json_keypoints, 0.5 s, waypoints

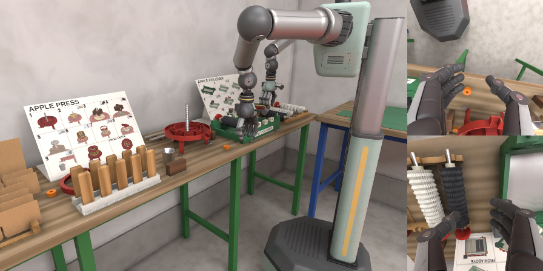R 385 -292 110, 0 0 -100, 35 93 0, 56, tips 0 -37 145, 23 36 146, 0 36 147, -23 36 147. L 355 283 103, 0 0 -100, 23 97 0, 40, tips 0 30 145, 23 -28 146, 0 -28 147, -23 -28 146. Base. Camera 41 1343 499, 41 -85 -34, -90 -43 -1
{"right": {"points": [385.6, -292.3, 229.8, 372.0, -327.4, 109.7, 398.9, -256.5, 109.9], "thumb": [0.0, -37.5, 144.8], "index": [23.0, 35.9, 146.5], "middle": [0.0, 36.0, 146.6], "ring": [-23.0, 36.0, 146.6]}, "left": {"points": [355.7, 282.7, 223.0, 362.2, 312.3, 103.0, 348.2, 253.6, 102.9], "thumb": [0.0, 29.6, 145.1], "index": [23.0, -28.0, 146.3], "middle": [0.0, -28.4, 147.1], "ring": [-23.0, -27.6, 146.4]}, "base": [0.0, 0.0, 0.000]}

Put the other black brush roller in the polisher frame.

{"right": {"points": [370.9, -340.5, 218.3, 355.8, -376.4, 98.5, 383.7, -304.6, 98.2], "thumb": [0.0, -38.2, 144.8], "index": [23.0, 36.9, 146.5], "middle": [0.0, 36.9, 146.7], "ring": [-23.0, 36.0, 146.7]}, "left": {"points": [355.6, 282.4, 223.1, 362.1, 312.2, 103.2, 348.1, 253.2, 103.1], "thumb": [0.0, 30.2, 145.0], "index": [23.0, -27.5, 147.1], "middle": [0.0, -28.5, 147.0], "ring": [-23.0, -28.0, 146.5]}}
